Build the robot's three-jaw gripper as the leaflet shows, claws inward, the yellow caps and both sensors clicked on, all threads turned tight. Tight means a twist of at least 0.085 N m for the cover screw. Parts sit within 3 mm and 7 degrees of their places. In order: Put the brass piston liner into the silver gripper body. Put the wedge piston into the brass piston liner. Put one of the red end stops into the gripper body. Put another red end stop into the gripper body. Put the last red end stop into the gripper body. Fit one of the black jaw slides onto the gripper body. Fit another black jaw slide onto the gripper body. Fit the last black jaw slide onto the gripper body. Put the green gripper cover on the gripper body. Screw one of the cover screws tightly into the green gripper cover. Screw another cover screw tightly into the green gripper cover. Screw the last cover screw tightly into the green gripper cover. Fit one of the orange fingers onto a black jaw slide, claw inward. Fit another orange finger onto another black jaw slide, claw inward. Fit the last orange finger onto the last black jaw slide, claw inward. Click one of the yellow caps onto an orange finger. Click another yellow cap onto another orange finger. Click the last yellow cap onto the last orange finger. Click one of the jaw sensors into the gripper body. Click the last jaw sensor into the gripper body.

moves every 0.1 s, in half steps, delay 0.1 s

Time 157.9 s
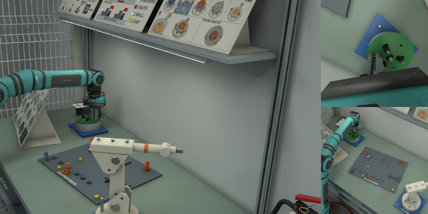C519 R415686712500600500406500533008

R499496498500642500500
R499496498499640498500
R498496499498640499500
R498496499498640499500
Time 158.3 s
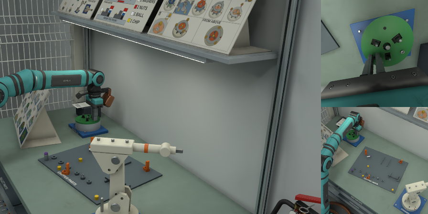C519 R415686712499600500460500591008

R498496499500642500500
R498496500500642500500
R498496498500642500500
R499496498500640500500
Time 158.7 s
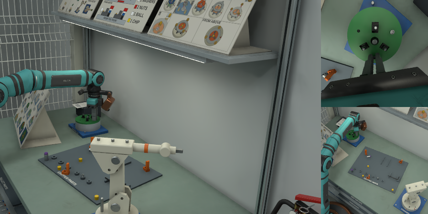C519 R415686712500600500539500592008

R499496498500640500500
R499496498497642500500
R498496499497642500500
R498496499500642500500
